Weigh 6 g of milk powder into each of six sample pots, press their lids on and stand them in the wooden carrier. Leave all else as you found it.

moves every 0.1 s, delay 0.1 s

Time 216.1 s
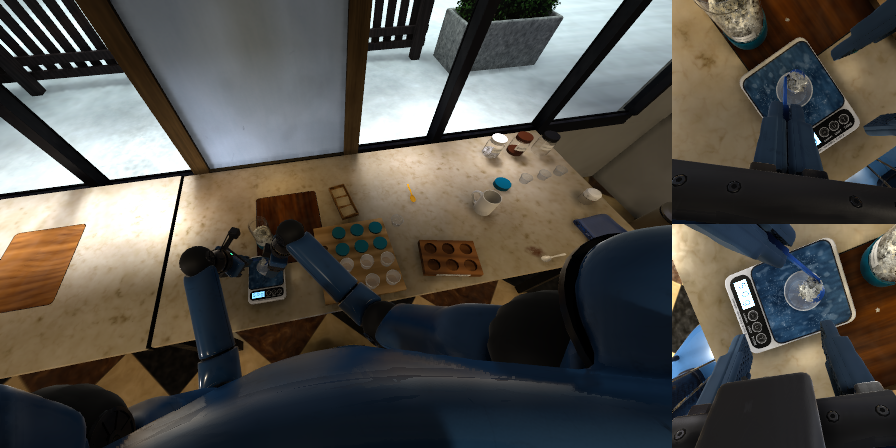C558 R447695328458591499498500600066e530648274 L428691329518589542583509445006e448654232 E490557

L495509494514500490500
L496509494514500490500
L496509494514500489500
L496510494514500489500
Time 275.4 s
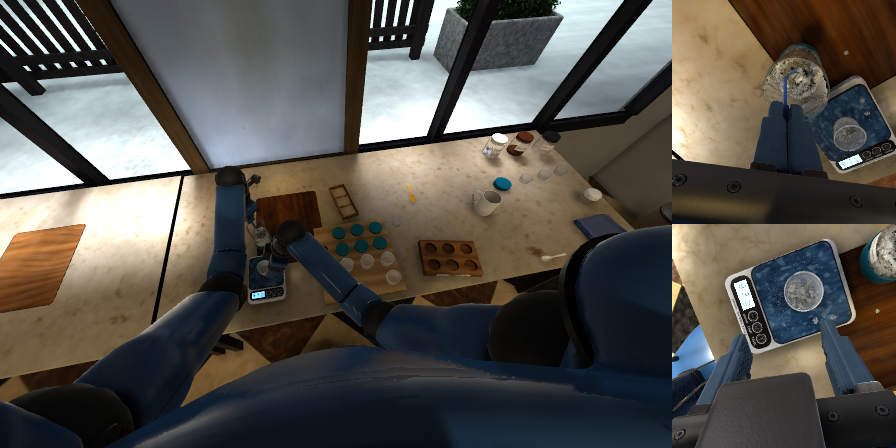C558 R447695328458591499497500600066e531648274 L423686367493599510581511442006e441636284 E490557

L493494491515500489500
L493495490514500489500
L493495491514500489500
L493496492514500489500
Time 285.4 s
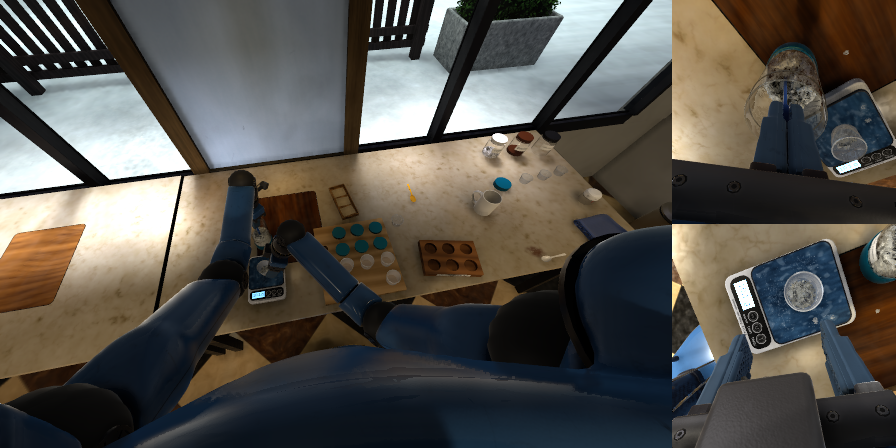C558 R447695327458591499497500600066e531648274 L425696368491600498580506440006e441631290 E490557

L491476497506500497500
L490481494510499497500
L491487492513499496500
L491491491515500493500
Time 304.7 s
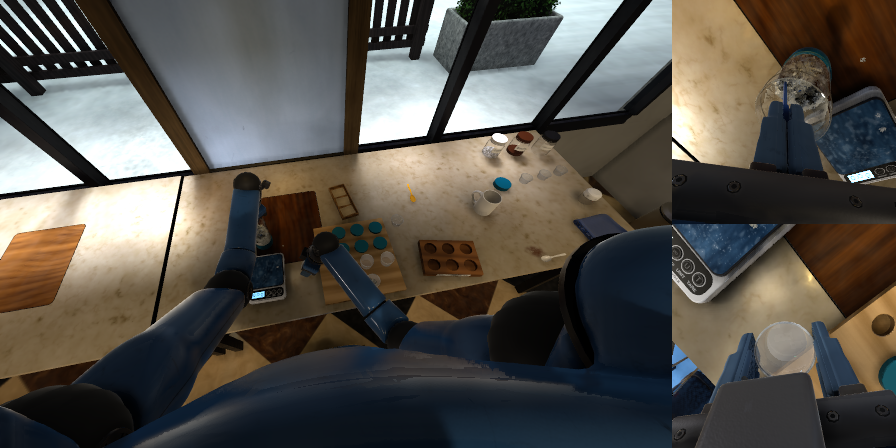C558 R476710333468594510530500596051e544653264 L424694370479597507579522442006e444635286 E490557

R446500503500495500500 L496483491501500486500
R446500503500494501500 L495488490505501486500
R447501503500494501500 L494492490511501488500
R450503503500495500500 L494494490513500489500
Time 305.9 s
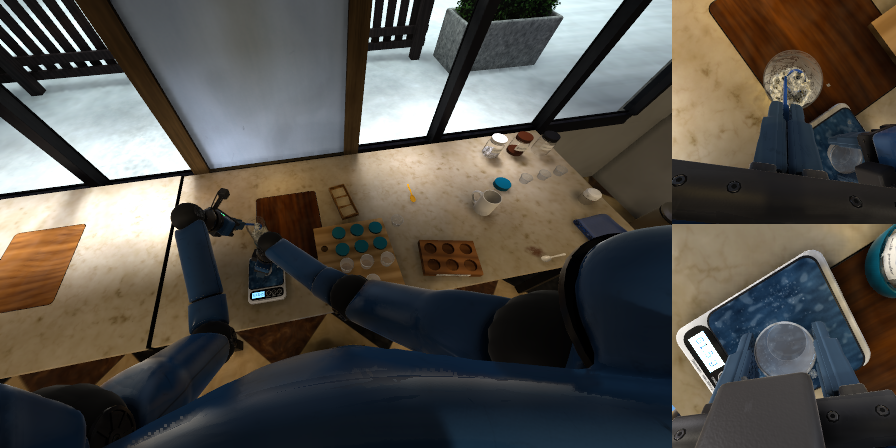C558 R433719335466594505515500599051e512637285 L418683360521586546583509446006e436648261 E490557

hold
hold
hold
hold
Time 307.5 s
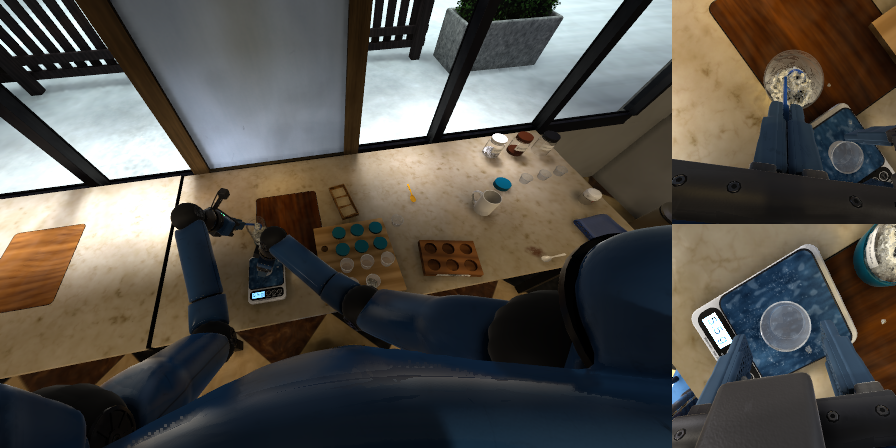C558 R438707333465594504513500599066e519642281 L418683360521587546583509445006e436648261 E490557

R523468484501489506500
R516478488501491504500
R509488493500494502500
R503495497
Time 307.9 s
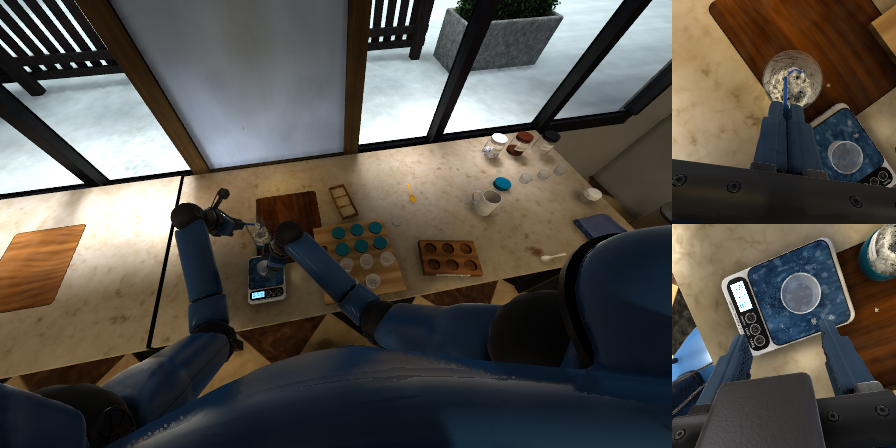C558 R446696328459591500499499600066e530648274 L418683360520587546583509445006e436648261 E490557

hold
hold
hold
L501492501498500502500
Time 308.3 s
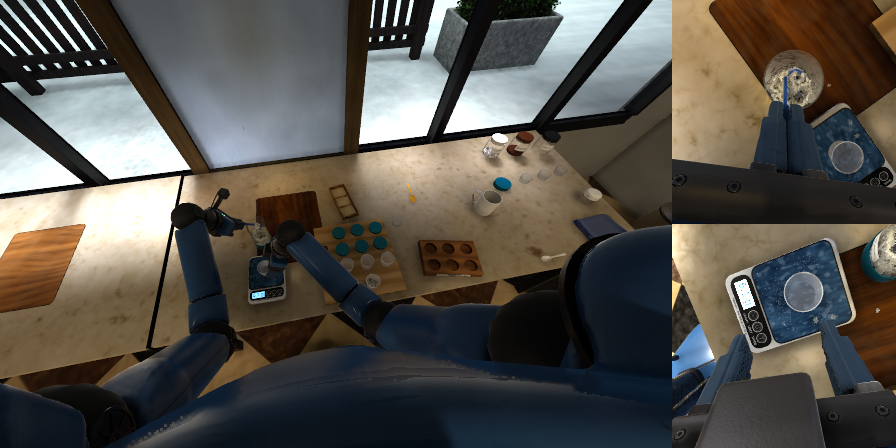C558 R447695327458591499497500600066e531648274 L418683360521587546583509446006e436648261 E490557

L502484503495500504500
R500500500 L504474504492500506500
L506469503490500507500
L508476490491500506500
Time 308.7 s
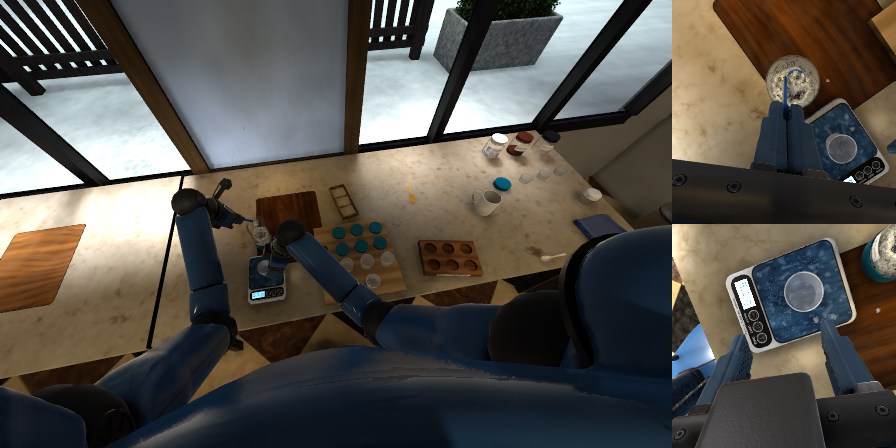C558 R447695327458591499497500600066e531648274 L420675362514591538583510445006e436646266 E490557

L509488475494500505500
L510498466495500504500
L511505463496500502500
L509515465
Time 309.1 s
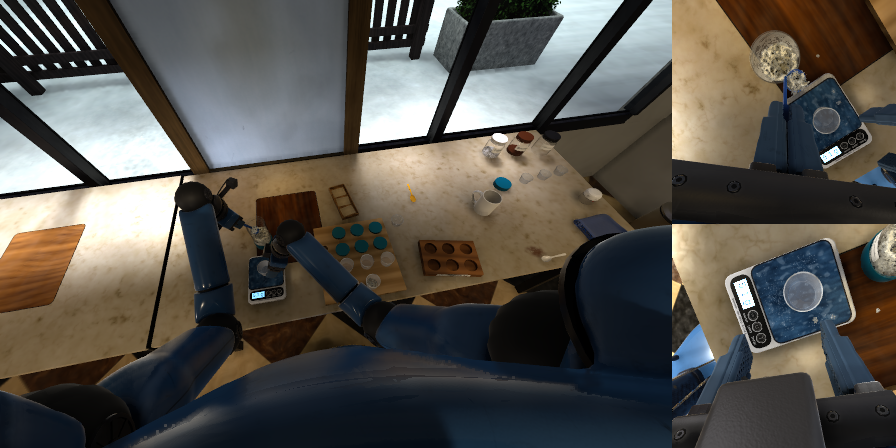C558 R447695327458591499497500600066e531648274 L424670351508595529582510444006e439647265 E490557

L508523468501500499500
L507529471502500498500
L506531473503500498500
L505530475503500498500
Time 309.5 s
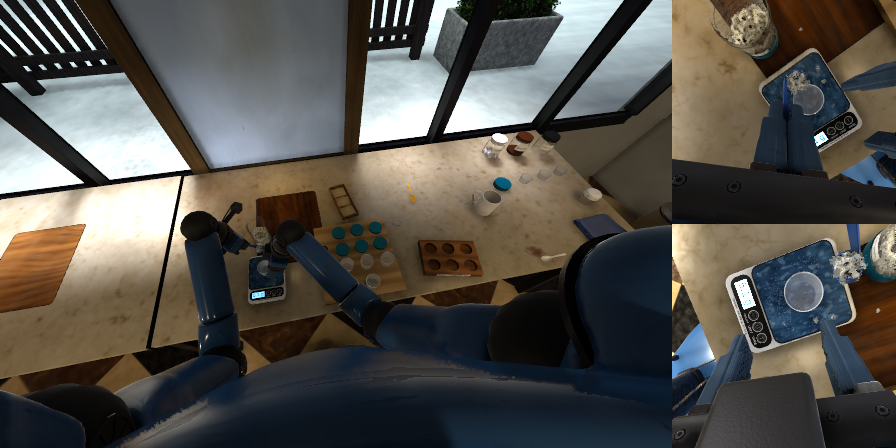C558 R447695327458591499497500600066e531648274 L428681337509595530582510444006e443652250 E490557

L505527478504500497500
L501519484508500494500
L497512489512500491500
L495509492514500489500
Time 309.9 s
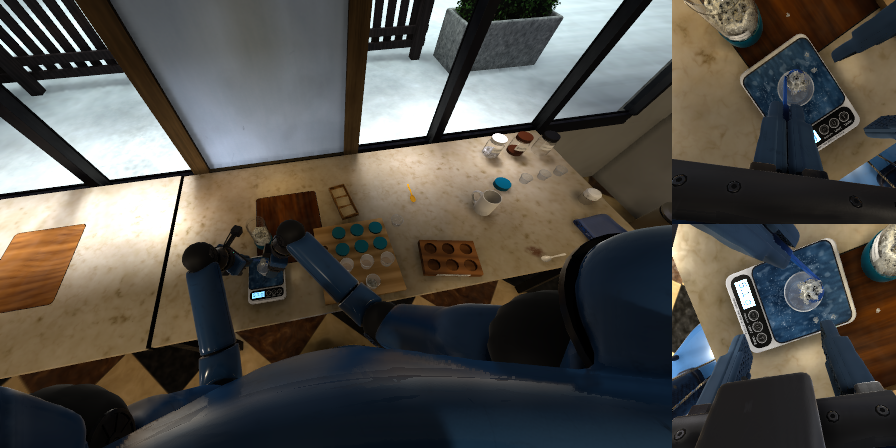C558 R447695327458591499497500600066e531648274 L429691329514592537583510445006e447654234 E490557

L495508493514500489500
L495508494514500489500
L496509495514500490500
L496510494514500490500
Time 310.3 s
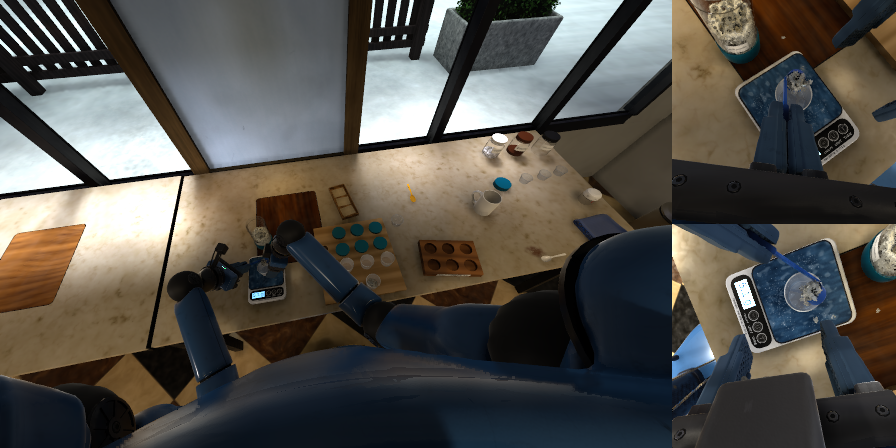C558 R447695327458591499497500600066e531648274 L427695326530576558584507447006e452654226 E490557

L496511494514500489500
L496511495514500489500
L497511496514500489500
L497511496514500489500
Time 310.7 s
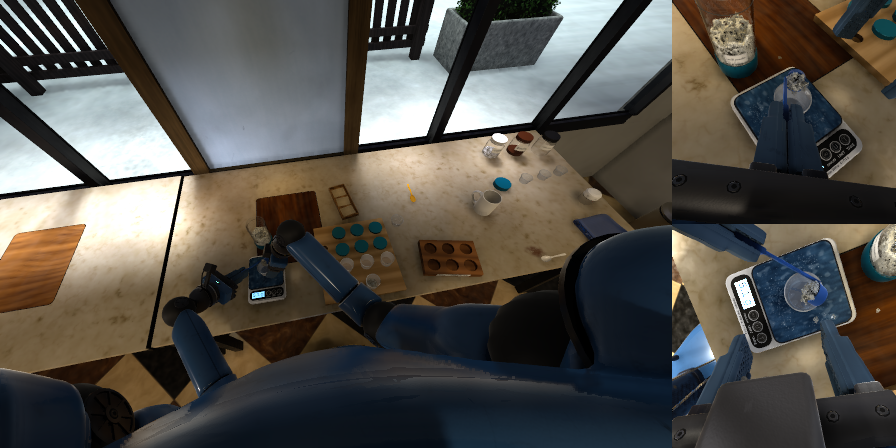C558 R447695327458591499497500600066e531648274 L425700323541556572585505448006e455654224 E490557

L497511497514500490500
L498510497514500490500
L499510497513500489500
L498508498513500489500
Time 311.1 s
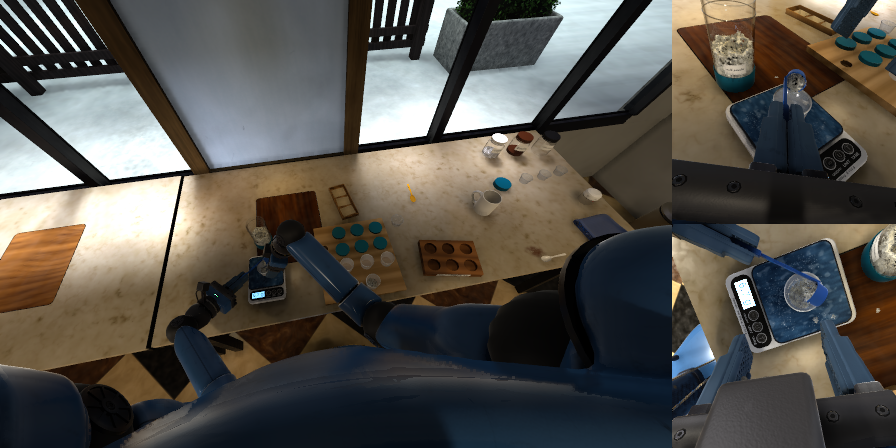C558 R447695327458591499497500600066e531648274 L424704322547535581586503449006e453654227 E490557

L499507498514500489500
L499506498514500489500
L499505499513500490500
L500504499511500491500
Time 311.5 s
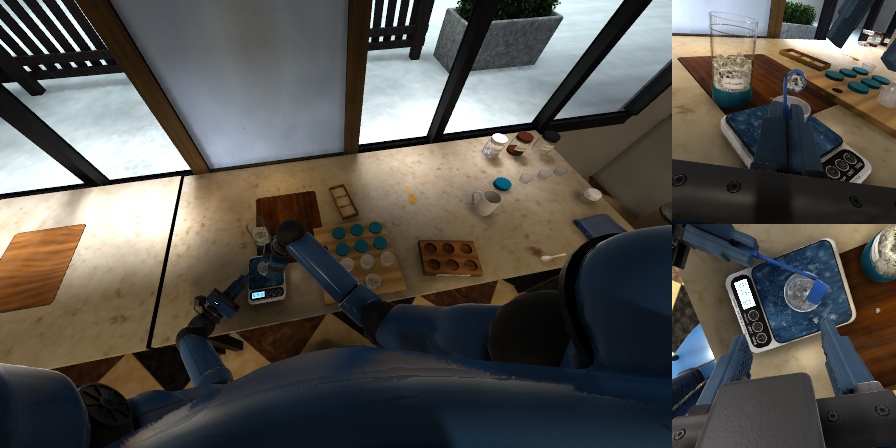C558 R447695327458591499497500600066e531648274 L423708321550505586586499450006e445654233 E490557

L501503500509500493500
L503502504505500496500
L505501506
L500500498
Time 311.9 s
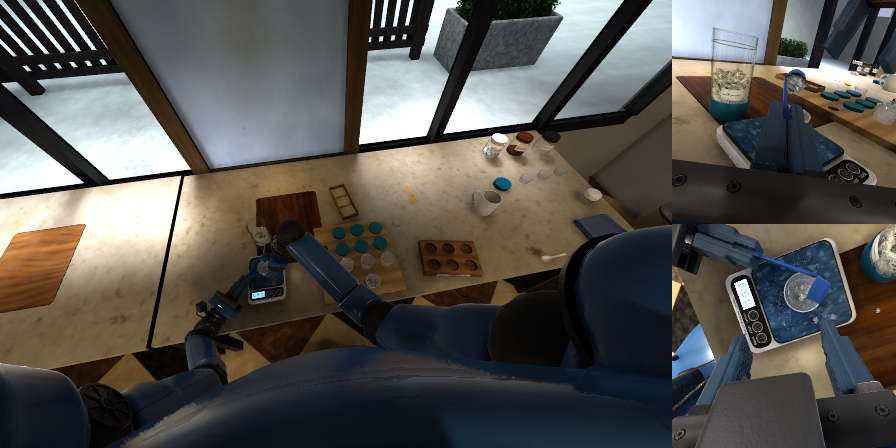C558 R447695327458591499497500600066e531648274 L424709322550491586586498450006e435653241 E490557

L494500490
L498500496
L504500506
L503500505
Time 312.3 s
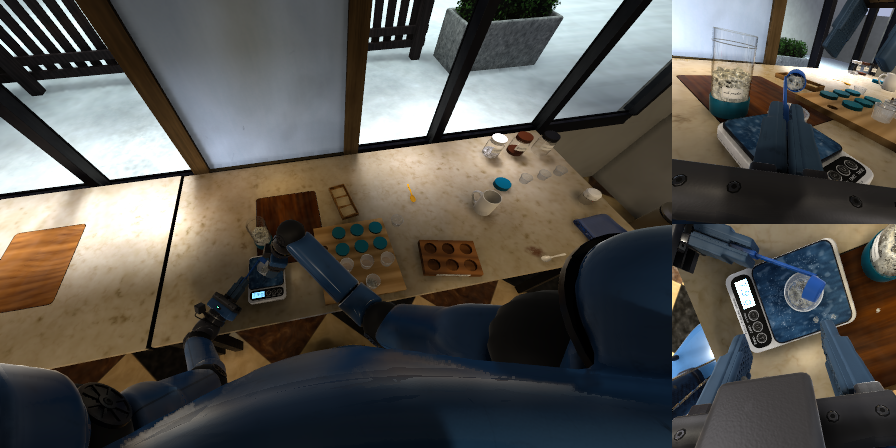C558 R447695327458591499497500600066e531649274 L423709321550491586586498450006e435653241 E490557

L499500498
hold
L499499498
hold
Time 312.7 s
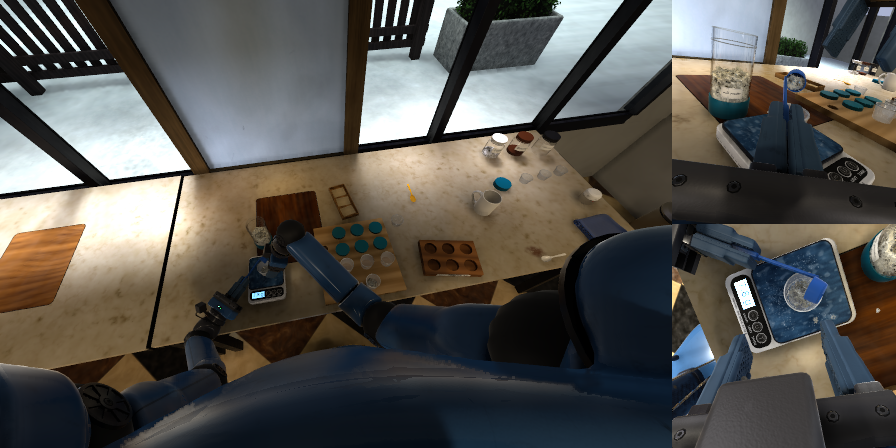C558 R447695327458591499497500600066e531648274 L423709321550491586586497450006e435653240 E490557

hold
hold
L500497500496500503500
L500495500492500507500
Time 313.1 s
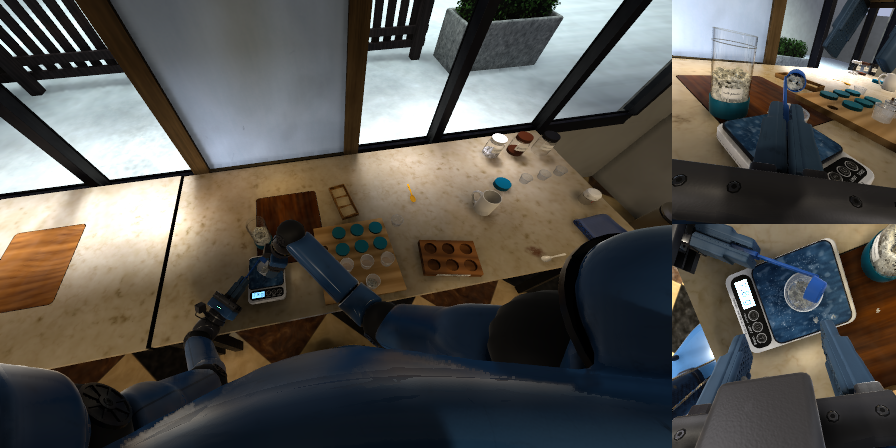C558 R447695327458591499497500600066e531648274 L423709321550492586586498450006e435653240 E490557

L501492499489500509500
L501490500487500510500
L501489501486500511500
L501489501486500511500
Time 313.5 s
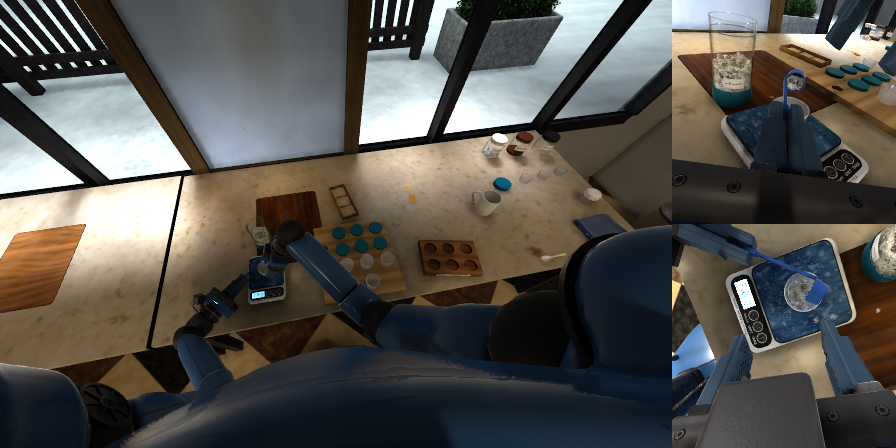C558 R447695327458591499497500600066e530648274 L423706321550515585586500449006e447654232 E490557

L501489502486500511500
L501487505486500511500
L500479510487500511500
L498471516487500511500
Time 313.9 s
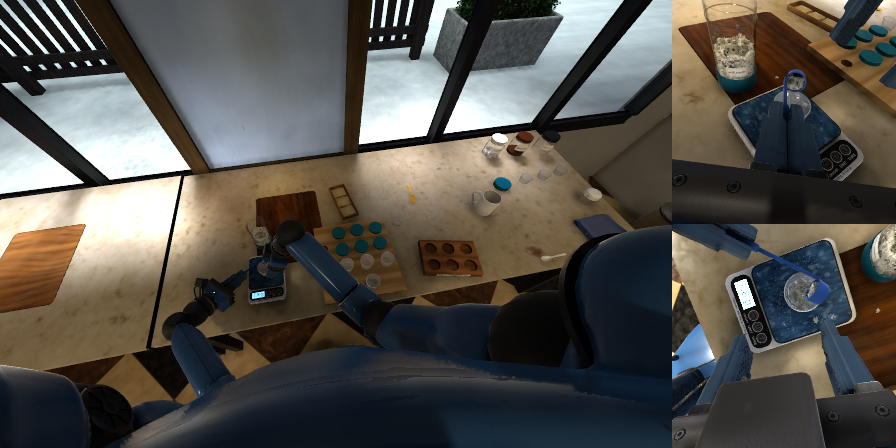C558 R447695327458591499497500600066e531648274 L424700323545542579586503449006e455654226 E490557

L497467520486500510500
L497464522486500510500
L497463524486500511500
L497464524485500511500
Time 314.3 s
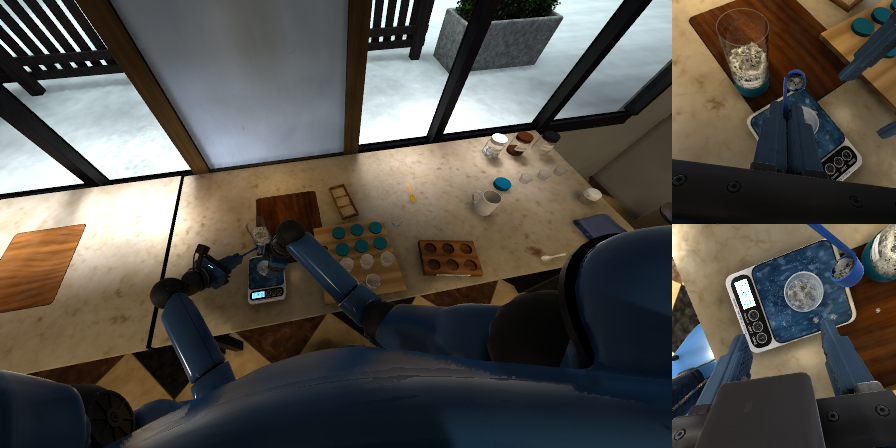C558 R447695327458591499497500600066e531648274 L422685332536564567585506448006e451654228 E490557

L497467526485500511500
L497473530486500511500
L497482538486500510500
L496490544486500510500
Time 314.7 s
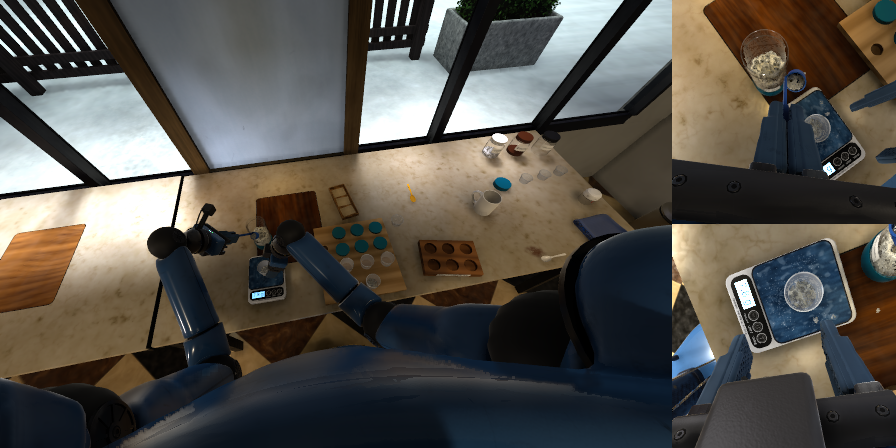C558 R447695327458591499497500600066e531648274 L421672344524583551584509446006e441653245 E490557

L496495545486500511500
L497500540487500511500
L501507528487500511500
L505515516487500511500
